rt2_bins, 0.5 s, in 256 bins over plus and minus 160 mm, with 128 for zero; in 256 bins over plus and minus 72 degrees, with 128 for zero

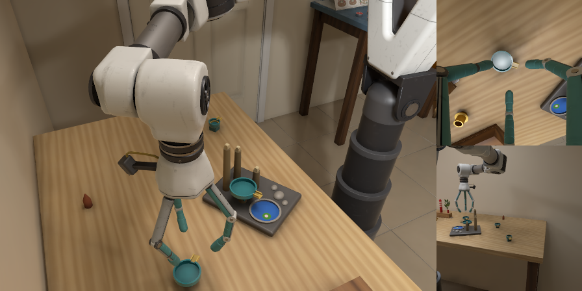R 529 193 86, -1 0 -100, -81 -59 1, 64, tips 0 -38 199, 33 19 199, -34 20 200. Base. Camera 598 574 588, -24 -76 -61, -95 30 0

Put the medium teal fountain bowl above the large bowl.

0 131 131 117 128 128 130 161 128 128 128 128 128 128 128 128 128 128 128 128
